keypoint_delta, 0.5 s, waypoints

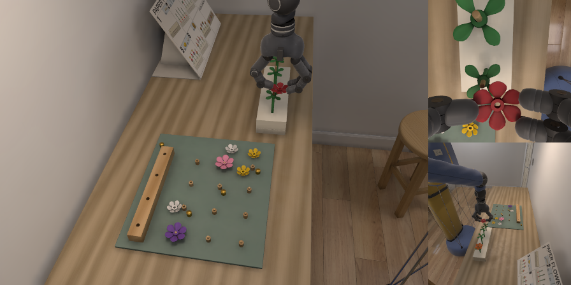R 151 656 855, 4 100 -1, 97 -4 -23, 36, tips 0 -32 159, 15 27 160, -15 27 160. Base. Camera 817, -4 71 70, 100 6 0

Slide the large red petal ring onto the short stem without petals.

R493500507518500497489500503t500503499i500497499m500498499 B500500500
